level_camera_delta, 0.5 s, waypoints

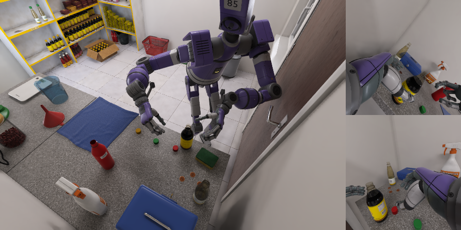R -47 618 448, 67 69 -27, -13 -25 -96, 43, tips 15 18 124, 24 76 125, 6 76 125, -10 40 65. L 140 637 461, -93 26 -27, -28 0 96, 87, tips 15 4 124, 21 -98 125, 4 -98 125, -12 -99 122. Camera 1632, 0 76 65, 100 0 0

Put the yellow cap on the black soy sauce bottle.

R459506510498470531505t500497500i500503500m501502501r500500502 L509517498500500500501t500500500i500500499m500500500r500500500
